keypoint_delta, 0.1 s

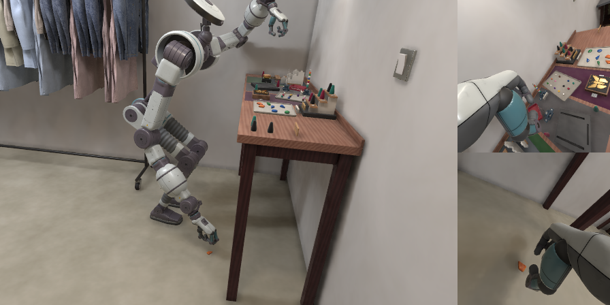R -16 1189 1445, 5 100 1, 84 -4 -55, 15, tips 24 34 133, 26 83 135, 9 55 93. L 304 76 2041, 0 100 0, -80 0 60, 8, tips 24 -38 133, 26 -79 135, 8 -54 93. Camera 1270, 3 39 92, 100 -9 0

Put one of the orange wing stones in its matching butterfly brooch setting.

R502531506504500497496500501t500501500i500500500m499500501 L500500500496500502503500497t500499500i500500500m500499500
